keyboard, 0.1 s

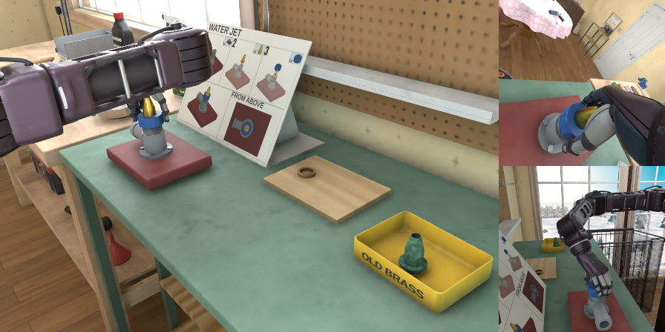R -259 392 1014, 0 100 0, -97 0 25, 64, tips 13 1 105, 18 77 105, 3 77 105, -10 78 102, -23 79 90. Base. Camera 515, -3 47 88, 100 7 0

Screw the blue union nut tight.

> q3 x14 thumb 0 -1 0
